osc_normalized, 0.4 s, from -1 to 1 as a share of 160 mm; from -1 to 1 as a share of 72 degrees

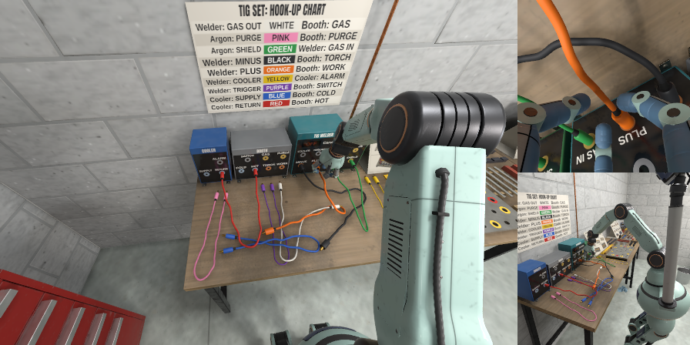R 588 -161 95, 30 -2 -95, 85 45 26, 31, tips 0 -24 147, 21 12 147, -20 11 147. Base. Head -8 46. Camera 52 199 685, 69 -10 -72, -14 -99 0

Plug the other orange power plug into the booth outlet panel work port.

[-0.316, 0.367, 0.059, -0.047, 0.003, 0.374, 0.57, 0.000, 0.000, 0.000, 0.000, 0.000, 0.000, 0.000, 0.000, 0.000, 0.000, 0.000, 0.000, 0.000, 0.000]
